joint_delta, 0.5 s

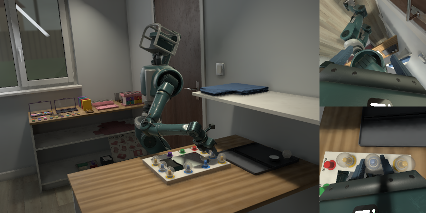R joints -38 28 63 98 -95 88 -75, 206 -547 51, 54 33 -77, 52 -85 1, 43. L joints 153 -6 76 125 20 105 126, 101 362 418, 14 -57 -81, 84 -37 40, 110. Torso joints 380. Base. Camera -255 -1894 618, 14 97 -21, 99 -15 -6

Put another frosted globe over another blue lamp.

R500502499498501501500487 L500500500500500500500500 B500500500
